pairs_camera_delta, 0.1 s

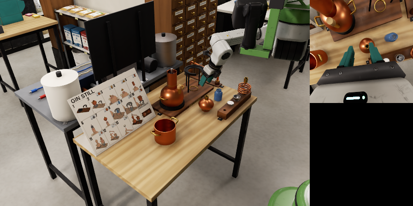R 273 -116 1446, -22 59 78, 77 -38 51, 46. Base. Camera 921, -4 -83 -56

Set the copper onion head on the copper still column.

position x=+24 y=+30 z=+12 rotation rx=+0.1 ry=+1.7 rz=+1.1
